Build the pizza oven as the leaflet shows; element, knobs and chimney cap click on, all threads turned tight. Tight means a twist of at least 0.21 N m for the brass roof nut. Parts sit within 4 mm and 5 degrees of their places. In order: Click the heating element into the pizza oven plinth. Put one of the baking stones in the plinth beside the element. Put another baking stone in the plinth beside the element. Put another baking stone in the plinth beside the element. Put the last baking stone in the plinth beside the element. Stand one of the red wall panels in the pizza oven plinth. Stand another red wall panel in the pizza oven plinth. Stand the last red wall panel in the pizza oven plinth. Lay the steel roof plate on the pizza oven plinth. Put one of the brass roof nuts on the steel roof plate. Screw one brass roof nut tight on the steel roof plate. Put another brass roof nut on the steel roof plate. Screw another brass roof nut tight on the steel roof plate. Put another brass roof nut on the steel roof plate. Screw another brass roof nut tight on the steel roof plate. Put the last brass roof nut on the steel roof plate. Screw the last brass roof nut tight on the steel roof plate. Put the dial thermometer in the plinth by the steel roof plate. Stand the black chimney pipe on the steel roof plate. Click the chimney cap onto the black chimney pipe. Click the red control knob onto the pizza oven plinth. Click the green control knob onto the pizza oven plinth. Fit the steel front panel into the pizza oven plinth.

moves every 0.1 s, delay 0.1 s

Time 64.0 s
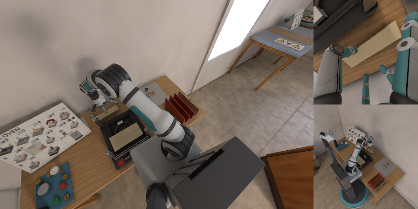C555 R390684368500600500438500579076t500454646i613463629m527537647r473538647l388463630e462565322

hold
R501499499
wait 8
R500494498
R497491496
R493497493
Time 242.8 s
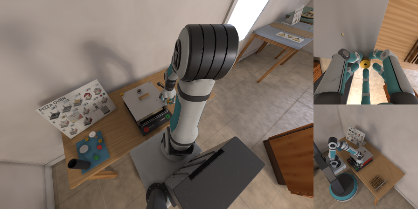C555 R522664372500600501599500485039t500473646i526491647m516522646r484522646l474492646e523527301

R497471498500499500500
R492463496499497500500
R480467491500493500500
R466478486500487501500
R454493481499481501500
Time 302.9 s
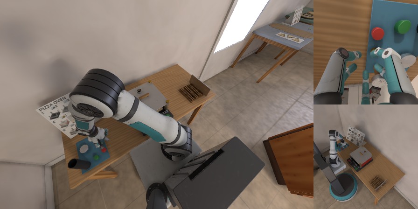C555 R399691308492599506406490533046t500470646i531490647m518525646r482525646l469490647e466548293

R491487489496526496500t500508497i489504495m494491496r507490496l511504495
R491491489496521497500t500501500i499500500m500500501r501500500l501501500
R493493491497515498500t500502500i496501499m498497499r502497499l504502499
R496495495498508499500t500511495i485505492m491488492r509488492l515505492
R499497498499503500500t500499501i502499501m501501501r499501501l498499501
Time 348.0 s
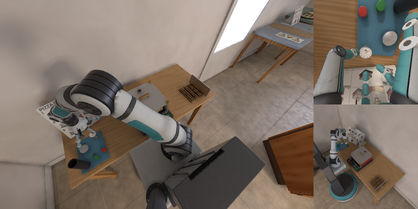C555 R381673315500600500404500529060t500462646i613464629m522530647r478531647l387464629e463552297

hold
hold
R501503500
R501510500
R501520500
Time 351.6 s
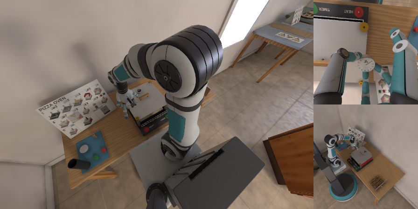C555 R455646352499600500404499529041t500471646i589471645m517523646r483523646l411471645e513527293

R554486528
R554486528
R553486528500499499500
R551487528
R549492526
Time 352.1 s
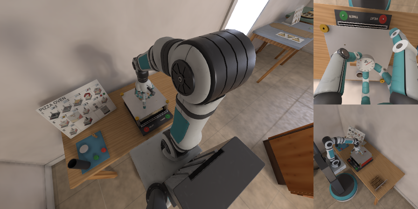C555 R483639367499600499404499528041t500471646i589471645m517523646r483523646l411471645e521526288

R542505522
R533518518
R520523511
R509520505501500499500
R503512501
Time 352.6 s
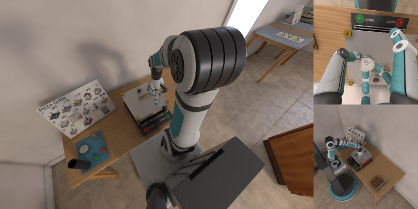C555 R500645375499600499404499528041t500471646i589471645m517523646r483523646l411471645e521526293

R501504500
R500500500
hold
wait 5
Rt500520490r512486492
hold
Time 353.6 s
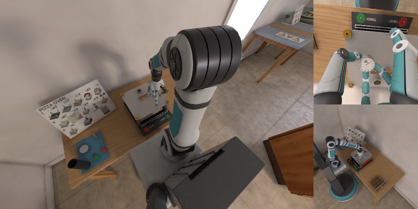C555 R500648376500600500404500528041t500471646i589471645m517523646r483523646l411471645e521526295

hold
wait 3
R501500499
hold
hold
hold
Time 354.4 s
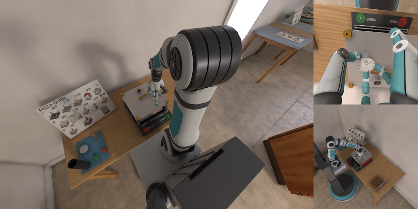C555 R500648376500600500404500528041t500472646i589471645m517523646r484523646l411471645e521526295

R501504499500498500500
R501508499500496500500
R501510499500496500500
R501510499
R501509499500499500500
R501507499
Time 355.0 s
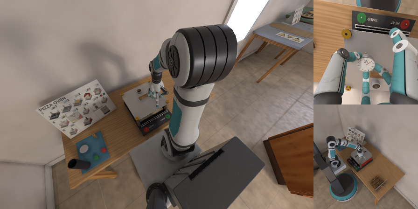C555 R500651375500600500403500523041t500472646i589471645m517523646r484523646l411471645e520527297

R501506499
R501506499
hold
R501500500
hold
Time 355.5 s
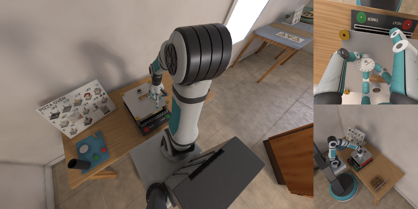C555 R500655375500600500403500523041t500472646i589471645m517523646r484523646l411471645e519527300

hold
R501507499
R501516499
R501521500
R501520500
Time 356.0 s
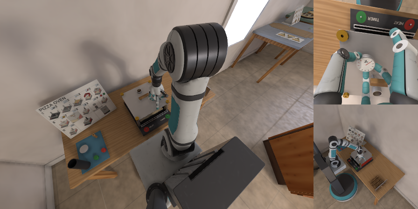C555 R500660375500600500403500523041t500472646i589471645m517523646r484523646l411471645e519528302

R501513500
hold
R501500499m488486492r510486492
hold
hold
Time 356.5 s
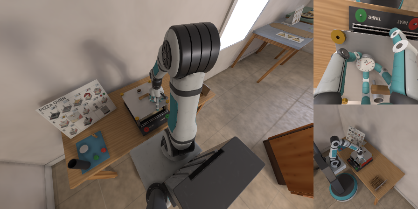C555 R500665375500600500403500523041t500472646i589471645m517523646r484523646l411471645e518529306

Rt500510496m494493497r506493497
Rt500499500m500499500r501500500
Rm501500500r500501500
Rm501501500r500501500
R500500499t500500499r500501500
Rt500499500i502499499m501502500r499502500l498499499
Rt500495500i503499499m503505500r497505500l497499499
R501500500t500494500i513496493m504506500r496506500l487496493
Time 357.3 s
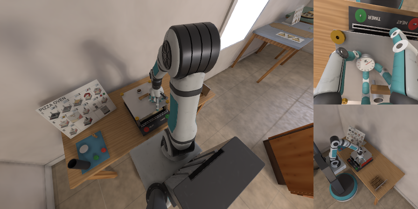C555 R500664375500600500403500523046t500468646i590471644m519525646r482525646l410471644e518529306

Rt500493501i516495491m504507501r495506501l484495490
R501499500t500495501i515495490m503505501r495505501l485495490
R501494500t500496501i511496491m503504501r496504501l489496491
R501488500t500499500i507497493m501501500r499501500l492497493
R500476498t500507498i505498495m496495498r504494498l497499497
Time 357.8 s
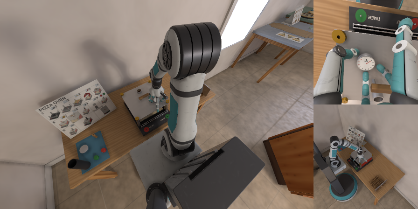C555 R500663375500600500403500523063t500461647i606466635m523532647r476532647l392465633e518529306

R498464497t500513496i504499497m493491497r507490497l502501502
R490463489t500509497i504499497m495493498r505493498l503501503
R479470480t500498500m501501500r499501500l499500500
R468482470t500489503i504499496m506507502r495508502l497499497
R460493464t500489503m506508502r494509502l496499497
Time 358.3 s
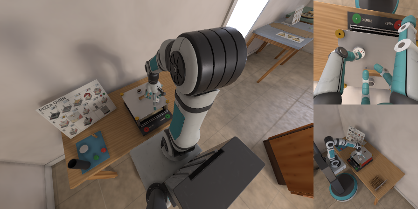C555 R493647369500600501403500523048t500468644i610464632m519526645r481526645l390464632e521526292

R457500460
R456501458i504499496r498503501
R455501458
R455501458
R455501458
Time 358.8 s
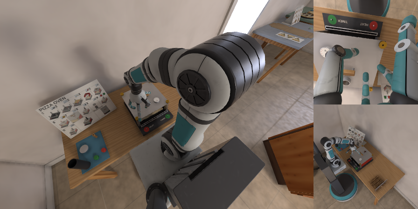C555 R470647348501600501403501523066t500459647i610465632m524533646r476534647l387463629e523525284

R454501458
R454501459499499501500i504498496
R455501459
R455501458i503499497
R454501458i500500499
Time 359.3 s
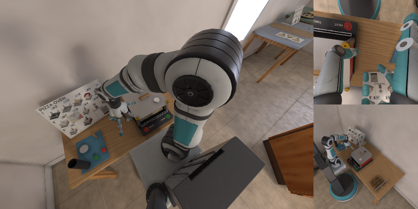C555 R445647325501600501403501522066t500459647i613463629m524533646r476534647l387463629e519526286

R454501459
R455501459i501500499
R455501458i502499498
R454501458i502499498
R454501458i504499496
